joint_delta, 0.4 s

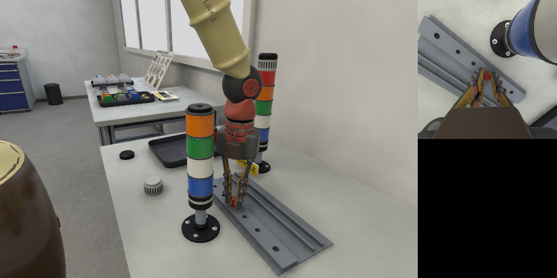R joints 31 26 38 86 1 30 129, 513 -289 45, 0 1 -100, -33 94 1, 16. Torso joints 212. Camera 93 -549 405, 71 58 -39, 63 -77 1

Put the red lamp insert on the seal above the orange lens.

R500482494509500515501484
